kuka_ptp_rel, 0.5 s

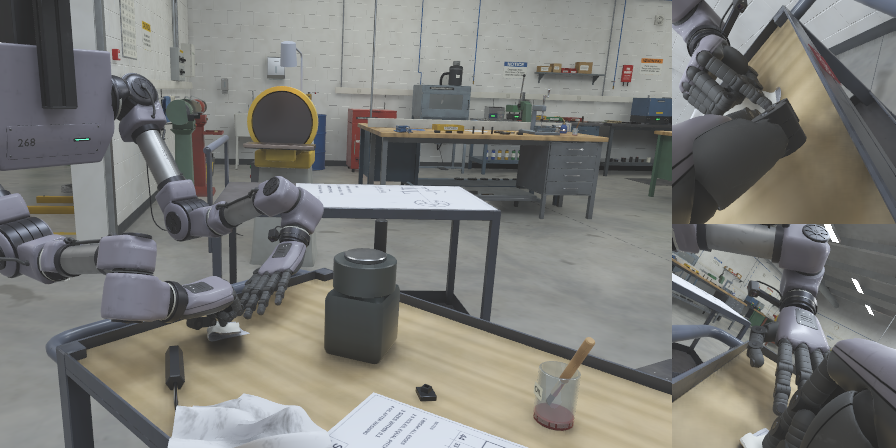R joints 37 -7 66 63 -89 -70, 583 12 853, -3 55 -84, 13 83 54, 0, tips 21 44 80, 20 46 124, 5 43 75, -11 40 66, -27 38 60. L joints 32 -1 83 40 -95 -80, 597 149 834, 25 -6 -97, -6 100 -8, 42, tips 56 -91 68, 30 -144 96, 5 -153 102, -20 -145 97, -44 -122 85. Torso joints 409. Base. Camera 1282 -643 1267, -56 80 -23, 81 58 3

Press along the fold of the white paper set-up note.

R: PTP_REL {A1 -0.37, A2 0.08, A3 0.06, A4 0.27, A5 0.23, A6 -0.56}
L: PTP_REL {A1 0.20, A2 0.44, A3 -0.53, A4 1.52, A5 0.08, A6 -0.20}
L: SET_thumb({thumb_x 1.5, thumb_y -0.1, thumb_z 0.0})
